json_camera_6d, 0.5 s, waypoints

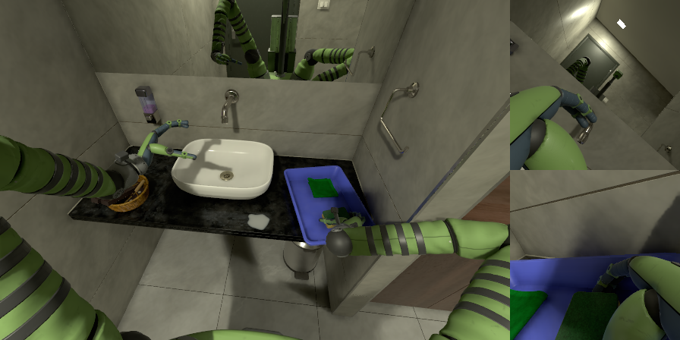R 330 194 867, -10 4 99, 99 -12 11, 112, tips 16 -23 143, 23 104 144, 9 104 142. L -212 -95 684, 92 -17 36, 33 82 -47, 118, tips 15 27 141, 23 -110 144, 6 -110 144. Camera 1547, 0 -74 -68
{"right": {"position": [0.330, 0.194, 0.867], "rotation": [-0.121, -0.992, 0.031, 0.987, -0.117, 0.105], "gripper": 0.112, "thumb": [0.016, -0.023, 0.143], "index": [0.023, 0.104, 0.144], "middle": [0.009, 0.104, 0.142]}, "left": {"position": [-0.212, -0.095, 0.684], "rotation": [0.214, -0.551, -0.807, 0.335, 0.817, -0.469], "gripper": 0.118, "thumb": [0.015, 0.027, 0.141], "index": [0.023, -0.110, 0.144], "middle": [0.006, -0.110, 0.144]}}

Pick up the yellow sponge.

{"right": {"position": [0.329, 0.199, 0.873], "rotation": [-0.113, -0.993, 0.039, 0.987, -0.108, 0.118], "gripper": 0.111, "thumb": [0.015, -0.021, 0.143], "index": [0.023, 0.103, 0.144], "middle": [0.005, 0.102, 0.144]}, "left": {"position": [-0.212, -0.095, 0.685], "rotation": [0.215, -0.550, -0.807, 0.335, 0.817, -0.469], "gripper": 0.118, "thumb": [0.015, 0.027, 0.141], "index": [0.023, -0.110, 0.144], "middle": [0.006, -0.110, 0.144]}}
